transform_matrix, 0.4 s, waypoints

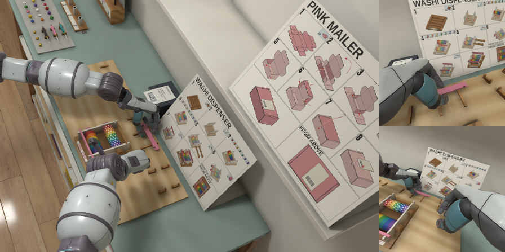R 733 -168 153, 0 31 -95, 100 1 0, 15, tips 21 40 153, 30 76 154, 6 76 154. L 903 29 30, 1 -42 -91, -100 -1 -1, 13, tips 22 -35 153, 23 -81 155, 9 -54 93. Base. Camera 403 -839 1388, 39 48 -79, 88 -45 16
right matrix: -0.011 1.000 -0.003 0.733 0.952 0.012 0.306 -0.168 0.306 0.001 -0.952 0.153; gripper: 0.015; thumb: 0.021 0.040 0.153; index: 0.030 0.076 0.154; middle: 0.006 0.076 0.154
left matrix: 0.004 -1.000 0.009 0.903 -0.907 -0.008 -0.421 0.029 0.421 -0.006 -0.907 0.030; gripper: 0.013; thumb: 0.022 -0.035 0.153; index: 0.023 -0.081 0.155; middle: 0.009 -0.054 0.093
base: 0.000 0.000 0.000

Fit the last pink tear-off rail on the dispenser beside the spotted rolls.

right gripper: 0.038; thumb: 0.021 0.028 0.153; index: 0.030 0.087 0.154; middle: 0.006 0.088 0.154
left matrix: 0.004 -1.000 0.010 0.903 -0.907 -0.008 -0.420 0.029 0.420 -0.007 -0.907 0.029; gripper: 0.000; thumb: 0.021 -0.042 0.153; index: 0.024 -0.073 0.155; middle: 0.008 -0.054 0.093
